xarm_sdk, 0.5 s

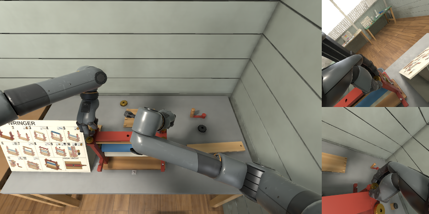R 480 -6 284, 0 0 -100, 82 -57 0, 18, tips 17 28 123, 25 61 124, 6 64 125, -14 43 56. L 480 295 288, 0 -1 -100, 99 -10 0, 18, tips 19 -31 124, 25 -64 124, 6 -67 124, -14 -43 56. Base. Head 0 50. Camera 129 2 850, 63 0 -77, 0 -100 0
right.set_servo_cartesian([480.0, -5.8, 283.9, 179.9, 0.2, 55.2])
right.set_gripper_position(160)
right.move_thumb(17.2, 28.2, 123.5)
right.move_index(24.8, 60.9, 123.8)
right.move_middle(5.6, 64.5, 124.9)
right.move_ring(-13.6, 43.3, 56.2)
left.set_servo_cartesian([479.8, 294.7, 288.3, 179.8, 0.7, 84.1])
left.set_gripper_position(163)
left.move_thumb(19.3, -30.6, 124.1)
left.move_index(25.1, -64.2, 123.6)
left.move_middle(5.6, -66.8, 123.5)
left.move_ring(-13.5, -42.6, 56.5)
base.move(0.0, 0.0, 0.0)
head.move(-0.1, 50.5)

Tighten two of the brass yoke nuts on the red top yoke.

right.set_servo_cartesian([478.1, -7.0, 290.7, 180.1, 0.2, 80.9])
right.set_gripper_position(324)
right.move_thumb(17.1, 18.6, 123.6)
right.move_index(26.0, 73.0, 125.0)
right.move_middle(5.6, 71.9, 124.9)
right.move_ring(-13.6, 40.7, 61.9)
left.set_servo_cartesian([475.4, 294.8, 294.7, 179.8, 0.1, 109.6])
left.set_gripper_position(329)
left.move_thumb(17.8, -19.5, 123.3)
left.move_index(26.2, -72.6, 124.2)
left.move_middle(5.6, -74.4, 124.1)
left.move_ring(-13.5, -41.5, 61.6)
